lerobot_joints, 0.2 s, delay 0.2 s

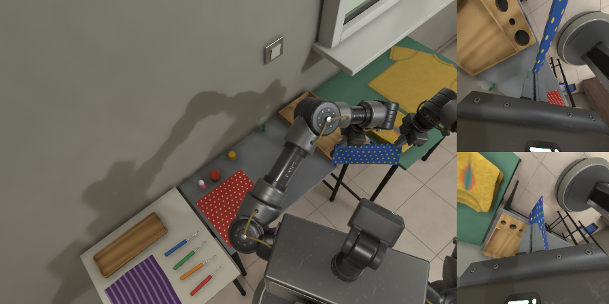R joints 111 12 -118 68 -65 39 43, 617 -116 977, -7 24 -97, -95 -32 0, 2. L joints 119 -10 -130 73 -73 41 -89, 554 74 976, -7 24 -97, -95 -32 -1, 2. Torso joints 674. Base. Camera -162 108 2083, 42 29 -86, 38 -92 -12
{"right_j1.pos": 110.9, "right_j2.pos": 11.8, "right_j3.pos": -118.0, "right_j4.pos": 68.4, "right_j5.pos": -64.8, "right_j6.pos": 38.7, "right_j7.pos": 42.6, "right_grip.pos": 2, "left_j1.pos": 118.6, "left_j2.pos": -9.9, "left_j3.pos": -129.9, "left_j4.pos": 72.7, "left_j5.pos": -72.9, "left_j6.pos": 41.2, "left_j7.pos": -88.5, "left_grip.pos": 2, "t1.pos": 673.7, "forward.pos": 0.0, "left.pos": 0.0, "turn_left.pos": 0.0}

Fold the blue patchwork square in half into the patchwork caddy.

{"right_j1.pos": 111.0, "right_j2.pos": 12.0, "right_j3.pos": -117.9, "right_j4.pos": 68.7, "right_j5.pos": -64.8, "right_j6.pos": 38.6, "right_j7.pos": 42.6, "right_grip.pos": 3, "left_j1.pos": 118.7, "left_j2.pos": -10.0, "left_j3.pos": -129.8, "left_j4.pos": 72.8, "left_j5.pos": -72.9, "left_j6.pos": 41.3, "left_j7.pos": -88.5, "left_grip.pos": 3, "t1.pos": 673.6, "forward.pos": 94.0, "left.pos": 1.4, "turn_left.pos": 1.8}
